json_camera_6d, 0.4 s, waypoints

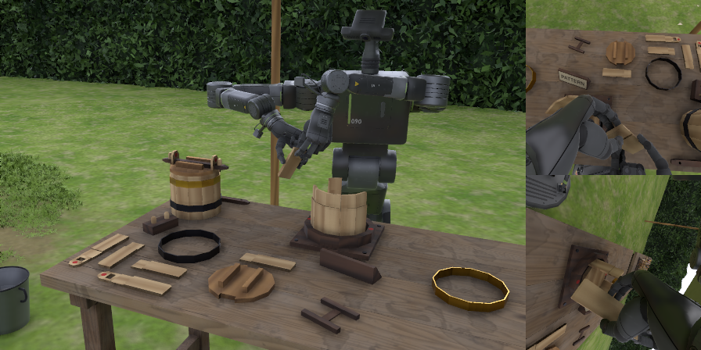R 90 -41 1533, 0 79 -61, 95 18 24, 38, tips 16 19 124, 24 72 125, 6 72 126, -10 42 56, -22 42 51. L 111 -74 1471, -41 59 70, 0 -76 65, 14, tips 15 -32 124, 24 -61 125, 6 -61 125, -10 -40 66, -22 -39 60. Base. Camera 638, 0 -95 -31
{"right": {"position": [0.090, -0.041, 1.533], "rotation": [-0.299, 0.583, 0.756, 0.954, 0.183, 0.236], "gripper": 0.038, "thumb": [0.016, 0.019, 0.124], "index": [0.024, 0.072, 0.125], "middle": [0.006, 0.072, 0.126], "ring": [-0.010, 0.042, 0.056], "little": [-0.022, 0.042, 0.051]}, "left": {"position": [0.111, -0.074, 1.471], "rotation": [-0.913, -0.265, -0.311, 0.001, -0.762, 0.648], "gripper": 0.014, "thumb": [0.015, -0.032, 0.124], "index": [0.024, -0.061, 0.125], "middle": [0.006, -0.061, 0.125], "ring": [-0.010, -0.040, 0.066], "little": [-0.022, -0.039, 0.060]}, "base": [0.000, 0.000, 0.000]}

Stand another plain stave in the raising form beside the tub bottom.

{"right": {"position": [0.091, -0.040, 1.533], "rotation": [-0.299, 0.580, 0.758, 0.954, 0.184, 0.236], "gripper": 0.023, "thumb": [0.016, 0.031, 0.122], "index": [0.023, 0.067, 0.125], "middle": [0.006, 0.066, 0.124], "ring": [-0.011, 0.042, 0.056], "little": [-0.021, 0.041, 0.052]}, "left": {"position": [0.109, -0.071, 1.474], "rotation": [-0.914, -0.264, -0.309, 0.001, -0.761, 0.648], "gripper": 0.002, "thumb": [0.015, -0.038, 0.124], "index": [0.024, -0.055, 0.125], "middle": [0.006, -0.053, 0.126], "ring": [-0.010, -0.040, 0.065], "little": [-0.021, -0.040, 0.059]}, "base": [0.000, 0.000, 0.000]}
